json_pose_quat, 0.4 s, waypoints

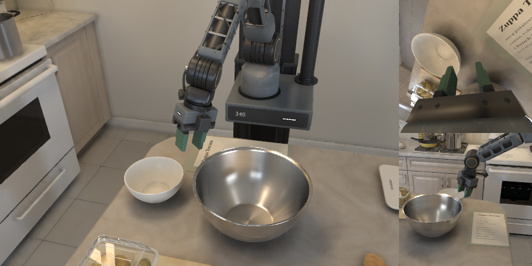R 575 -115 121, 19 -19 -96, -71 66 -26, 40. Camera 1308 131 659, -80 -24 -55, -26 96 -3
{"arm": {"position": [0.575, -0.115, 0.121], "rotation": [0.049, -0.396, 0.908, -0.124], "gripper": 0.040}}

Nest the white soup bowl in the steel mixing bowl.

{"arm": {"position": [0.590, -0.136, 0.115], "rotation": [0.060, -0.420, 0.896, -0.134]}}
